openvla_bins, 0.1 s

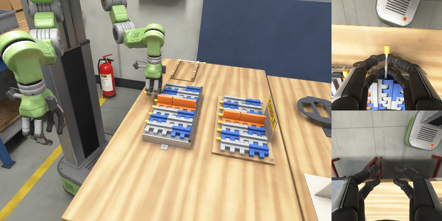R -343 70 684, -3 82 58, 24 -55 80, 31, tips 19 -24 147, 18 24 147, -18 23 147, -18 -24 146. L -51 -78 1038, -3 81 58, 21 -56 80, 1, tips 18 8 147, 18 -9 147, -18 -10 146, -18 7 147. Base. Camera 1434, 3 -82 -58

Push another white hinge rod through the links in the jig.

128 128 128 128 128 128 62 128 128 128 128 128 128 128 128 128 128 128 128 128 128 128 128 128 128 1 128 130 129 128 125 130 128 126 129 128 131 130 128 128 128
